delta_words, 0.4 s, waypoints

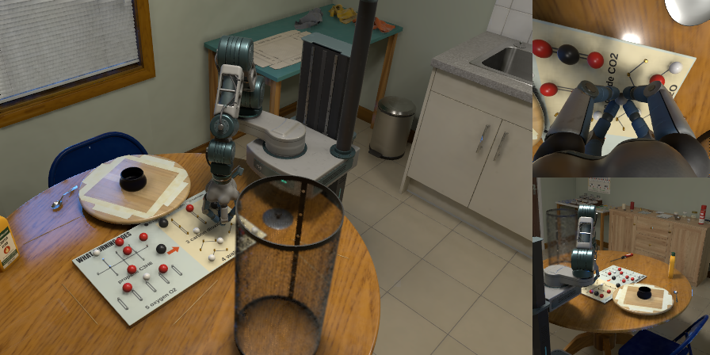R -92 1073 1186, 0 100 -1, 20 -1 -98, 16, tips 0 -17 156, 17 0 157, 0 17 157, -17 0 156. Base. Camera 1135, 3 60 80, 100 -5 0

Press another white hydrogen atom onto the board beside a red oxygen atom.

R right 35 up 8 away 13 ccw 12 close 15t500510495i484500491m500484491r516500492 B500500499
